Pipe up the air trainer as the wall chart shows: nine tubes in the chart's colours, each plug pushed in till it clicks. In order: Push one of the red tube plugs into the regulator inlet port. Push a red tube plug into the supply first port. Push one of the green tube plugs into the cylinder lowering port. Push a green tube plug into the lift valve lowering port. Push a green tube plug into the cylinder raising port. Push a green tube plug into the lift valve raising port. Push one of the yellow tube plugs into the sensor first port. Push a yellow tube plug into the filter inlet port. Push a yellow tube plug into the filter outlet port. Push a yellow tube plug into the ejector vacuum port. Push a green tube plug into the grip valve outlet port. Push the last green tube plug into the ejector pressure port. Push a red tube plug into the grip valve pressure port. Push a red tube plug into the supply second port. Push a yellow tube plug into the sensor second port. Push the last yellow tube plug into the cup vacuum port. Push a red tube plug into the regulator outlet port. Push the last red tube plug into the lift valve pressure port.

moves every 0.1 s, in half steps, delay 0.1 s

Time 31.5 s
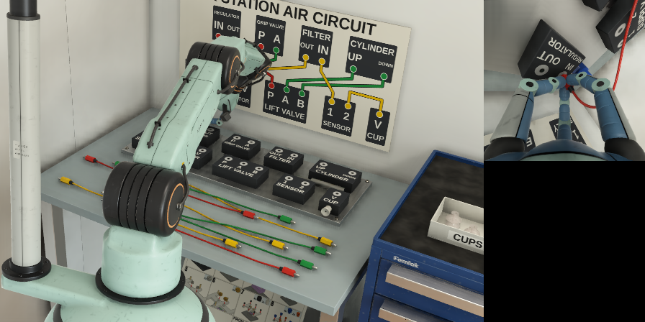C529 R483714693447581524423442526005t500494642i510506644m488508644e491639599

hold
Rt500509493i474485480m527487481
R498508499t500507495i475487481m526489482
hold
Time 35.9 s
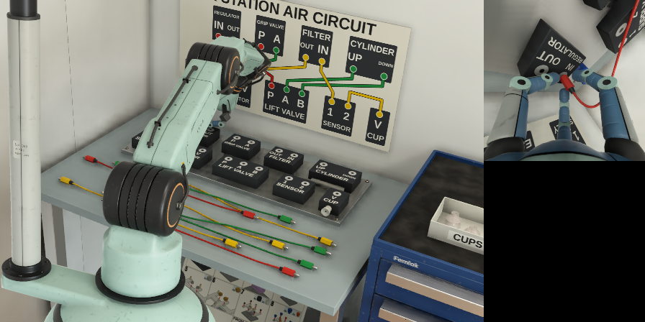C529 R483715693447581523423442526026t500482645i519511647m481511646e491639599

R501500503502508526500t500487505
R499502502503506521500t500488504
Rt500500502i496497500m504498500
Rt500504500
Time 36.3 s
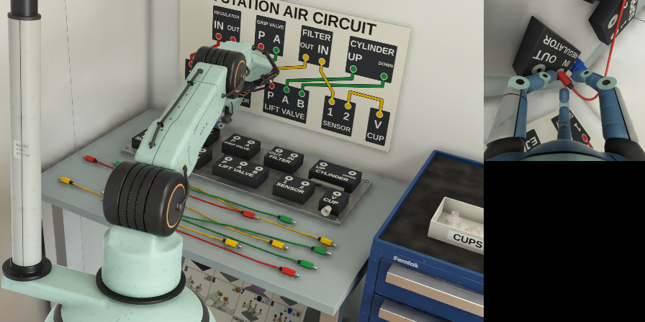C529 R483713693438573527432432528028t500477647i518511647m481511646e494641599

Rt500506500i496497500m504498500
Rt500506500i495497500m504498500
Rt500504500m504498500
Rt500503498i495497498m504497498
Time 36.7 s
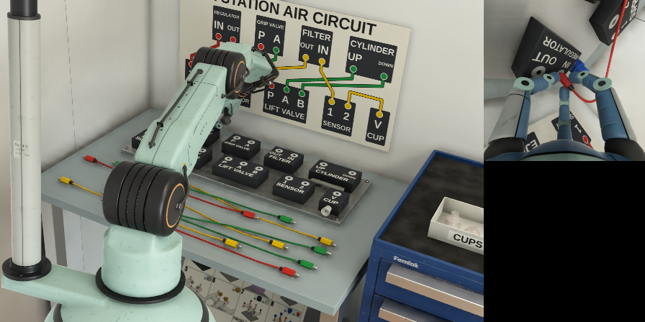C529 R482714693437573526432432528017t500484647i514508647m485509647e494641599

Rt500508496i489494494m511493494
Rt500515492i480489487m520489488
Rt500519489i474486481m526486482
Ri474486480
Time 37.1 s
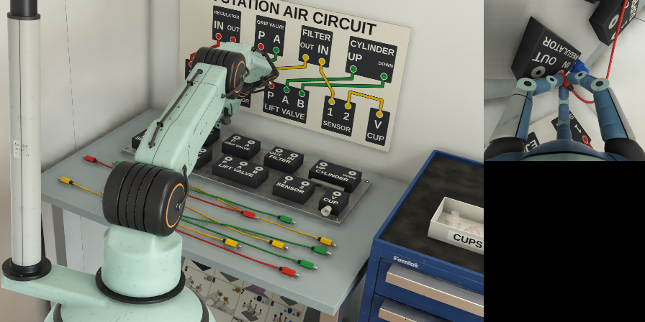C529 R482714693437573526432432528008t500490644i512505646m488505645e494641599

Ri473486479m525489482
Ri472486479m525490482
Ri472486478m526490481
Rt500516490i470486476m528490480
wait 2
R499502502
R500506500
R500512500
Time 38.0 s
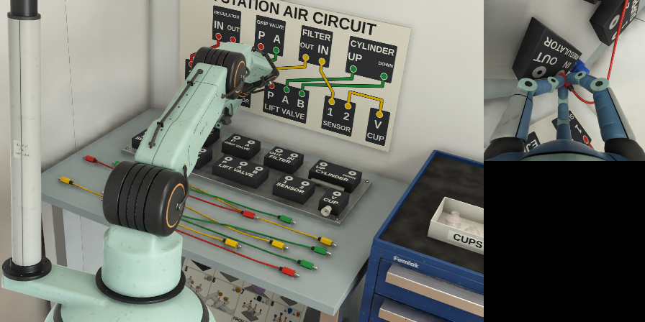C529 R482714693437573526432432528005t500492643i511505646m489504644e494642599

R500516500t500515491m529491480
R500520500
R497522501t500512492m529490479
R497520501
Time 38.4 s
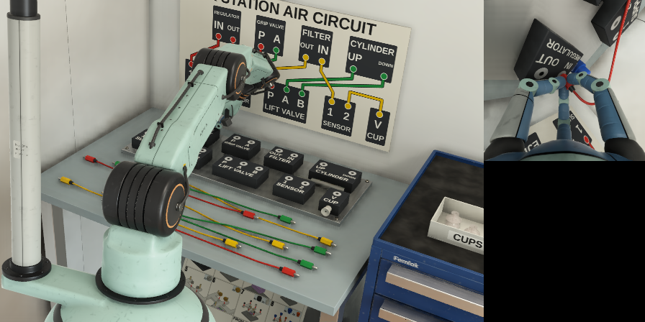C529 R483715693437573527432432528004t500495642i511507646m489505645e495642599

hold
Rt500510494m529490479
hold
R497514501t500507496i476487483m524492485
R497508501t500503499i491495496m509497496
R497502501t500499500i501500500m499500500
R497498501t500497500i502502500m497501500
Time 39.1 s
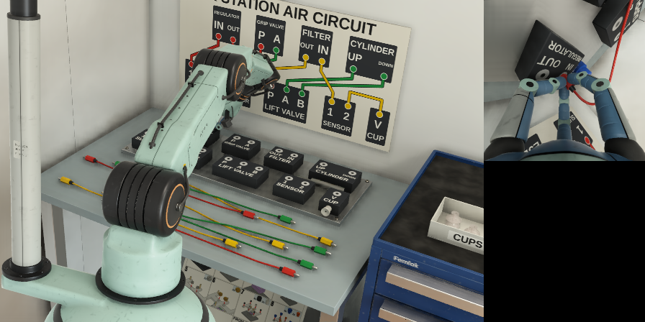C529 R483716693437573527432432528005t500495642i512507646m489506645e495642599

R497494501t500495500i503503500m496502500
Rt500489503i505504500m494505501
Rt500486504i506503500m494505501
Rt500489503i504502500m496503501
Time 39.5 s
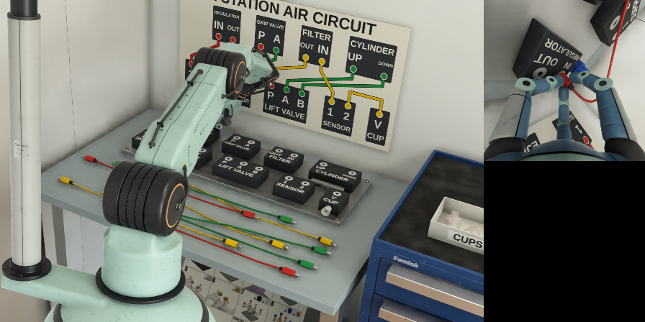C529 R482715693437573526432432528018t500487643i516510646m484509645e494642599

Rt500494502
R503500499t500495502
R512492496t500494503
R523478491t500494503
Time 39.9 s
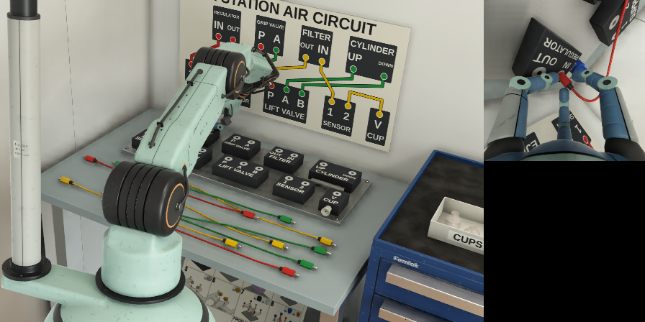C529 R483714693437573526432432528026t500481645i519511646m481511646e495641599

R541452482
R557430473497502501500t500501500
R548410462487508505500
R522404454472514512500t500502499
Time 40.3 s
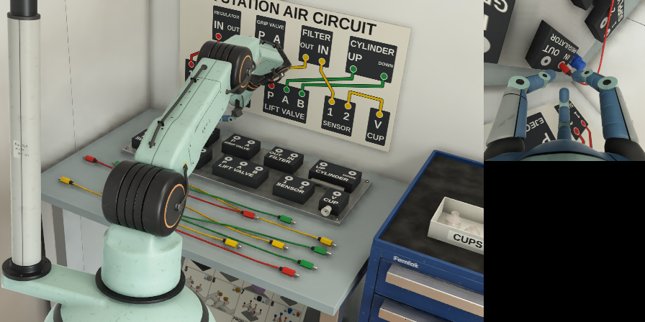C529 R491704690437573527433432529029t500476648i519511646m481511646e498636596

R489418449459518513500
R464442446448520513500
R449464446443522509500
R444484450441522506500
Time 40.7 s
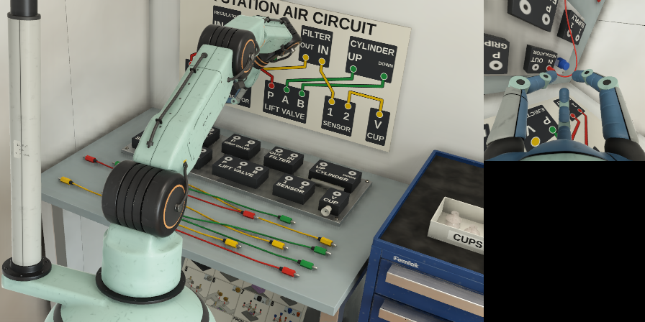C529 R490687678434574515444439556028t500478647i519511646m481511646e498625591

R440498449440522500500
R439506451439520497500
R438514453441520494500
R438520453442520489500
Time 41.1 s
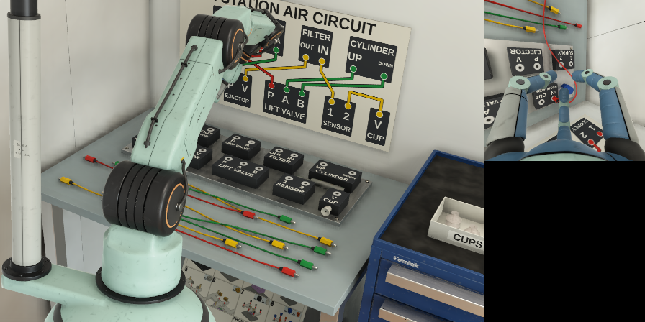C529 R478685667434575493457470585028t500478647i519511646m481511646e491621591

R438522453441520487500
R439526454442520485500
R441532452443522481500
R439534454444522479500
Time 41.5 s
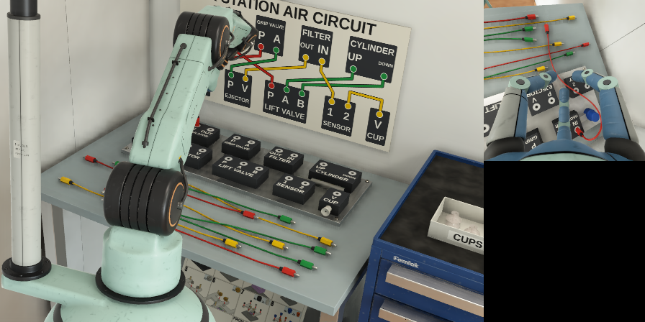C529 R465690656439574471471513595028t500478647i519511646m481511646e484620593

R441536455445520477500
R444540455448518474500
R444546455449520472500
R442548453451520469500
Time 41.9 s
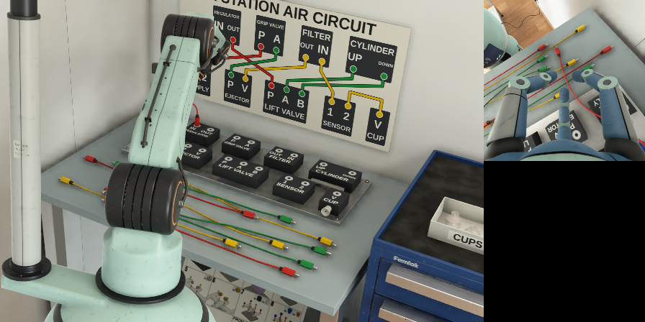C529 R451700644447568449496558581028t500478647i519511646m481511646e475624597

R442554453452518467500
R442560451455516467500
R448562455464514471500
R459558460477510477500
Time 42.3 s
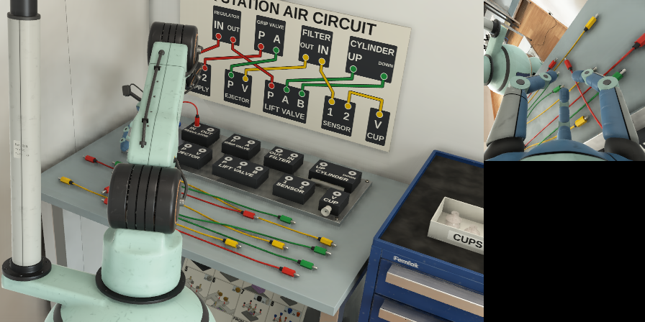C529 R440710634454560435519578559028t500478647i519511646m481511646e469629599

R476546471489504488500
R485536480
R494520491
R498508496
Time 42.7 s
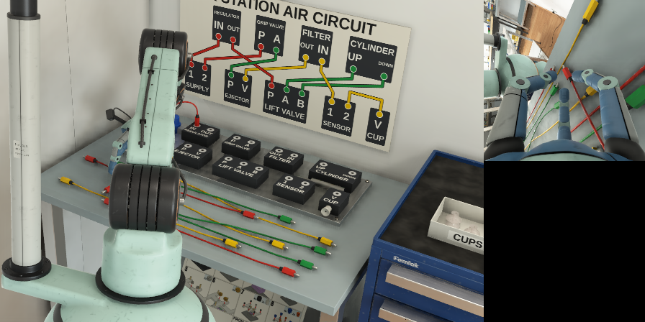C529 R434721627457558430531582549028t500478647i519511646m481511646e465633601

hold
hold
hold
R497502491506508495500
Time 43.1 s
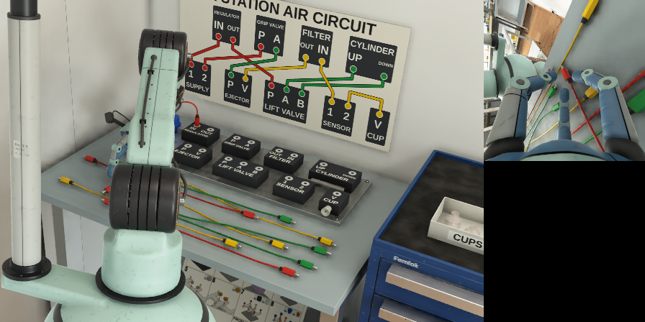C529 R434722627457558431531582549028t500478647i519511646m481511646e465633601

R494504481514514490500
R491504474517516490500
R491508474515514488500
R492512483510508492500
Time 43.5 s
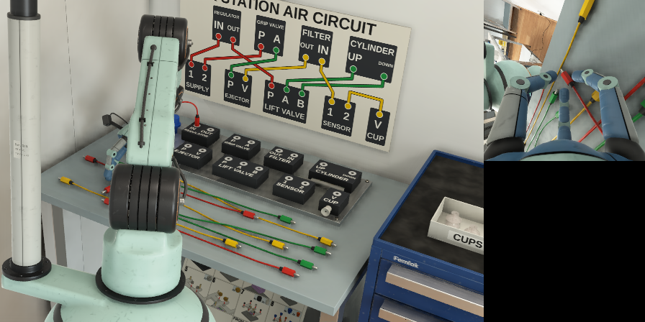C529 R432723623455567441541574553028t500478647i519511646m481511646e465624597

R494514491
R497514498501502498500
R500512500t500505500i496498500m503498500
R502510501
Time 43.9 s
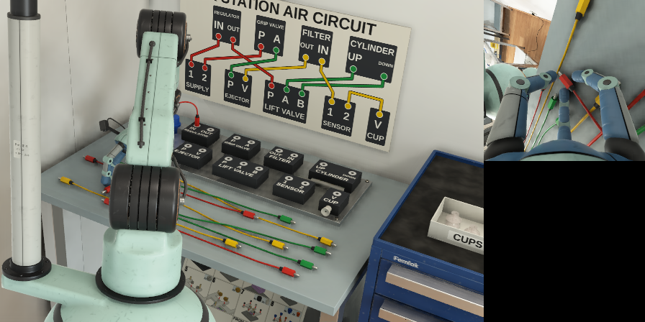C529 R431726621455570444544572554028t500478647i519511646m481511646e464621595

R502510501t500505500i496499501m504499501
Rt500505500i496499501m504500501
Ri496500501m504500501
R498504499t500503499i496501499m504501499
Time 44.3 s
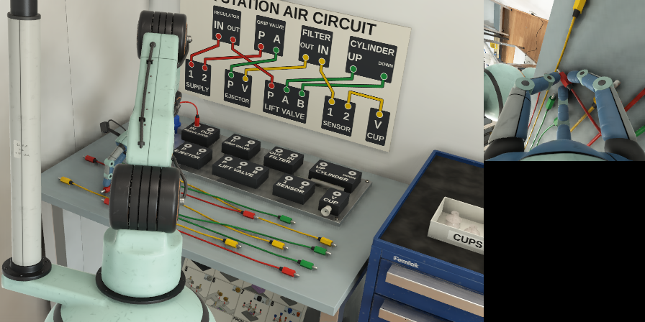C529 R431727621455570444544572554015t500485647i515506646m485506646e465621596

Rt500509495i487496493m513496493
Rt500517490i477490485m523490485
Rt500521486i471486478m529486478
Rt500516490i473488480m527489481
